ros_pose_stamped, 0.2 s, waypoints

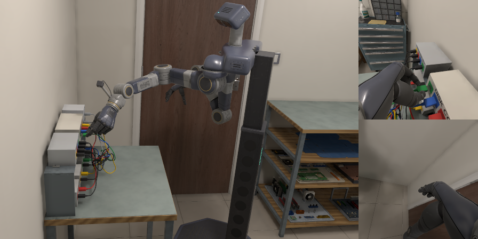R 390 -279 133, 0 0 -100, 100 0 0, 96, tips 15 -12 123, 21 106 124, 4 106 125, -13 107 122, -28 104 102. L 503 551 221, 57 34 -74, 52 -86 0, 4, tips 16 -35 124, 15 -62 125, 6 -45 62, -10 -43 56, -22 -42 51. Base. Camera -224 1760 834, 26 -90 -36, -95 -30 8
right_pose: {position: {x: 0.3900, y: -0.2792, z: 0.1334}, orientation: {x: -0.707, y: -0.707, z: -0.001, w: 0.000}}
right_gripper: {position: 0.0960}
right_thumb: {thumb_x: 0.0149, thumb_y: -0.0120, thumb_z: 0.1231}
right_index: {index_x: 0.0211, index_y: 0.1057, index_z: 0.1242}
right_middle: {middle_x: 0.0040, middle_y: 0.1063, middle_z: 0.1253}
right_ring: {ring_x: -0.0125, ring_y: 0.1067, ring_z: 0.1216}
right_little: {little_x: -0.0282, little_y: 0.1044, little_z: 0.1022}
left_pose: {position: {x: 0.5026, y: 0.5515, z: 0.2209}, orientation: {x: -0.899, y: -0.251, z: -0.345, w: 0.095}}
left_gripper: {position: 0.0042}
left_thumb: {thumb_x: 0.0163, thumb_y: -0.0345, thumb_z: 0.1243}
left_index: {index_x: 0.0153, index_y: -0.0621, index_z: 0.1252}
left_middle: {middle_x: 0.0065, middle_y: -0.0454, middle_z: 0.0624}
left_ring: {ring_x: -0.0104, ring_y: -0.0433, ring_z: 0.0557}
left_little: {little_x: -0.0222, little_y: -0.0416, little_z: 0.0507}
base: {forward: 0.0000, left: 0.0000, turn_left: 0.000}

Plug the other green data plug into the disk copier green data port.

right_pose: {position: {x: 0.3899, y: -0.2792, z: 0.1335}, orientation: {x: -0.707, y: -0.707, z: -0.002, w: 0.000}}
left_pose: {position: {x: 0.5055, y: 0.5526, z: 0.2213}, orientation: {x: -0.901, y: -0.246, z: -0.345, w: 0.094}}
left_gripper: {position: 0.0000}
left_thumb: {thumb_x: 0.0173, thumb_y: -0.0420, thumb_z: 0.1221}
left_index: {index_x: 0.0157, index_y: -0.0544, index_z: 0.1229}
left_middle: {middle_x: 0.0064, middle_y: -0.0455, middle_z: 0.0624}
left_ring: {ring_x: -0.0106, ring_y: -0.0436, ring_z: 0.0555}
left_little: {little_x: -0.0218, little_y: -0.0416, little_z: 0.0506}
base: {forward: 0.0001, left: 0.0000, turn_left: 0.000}
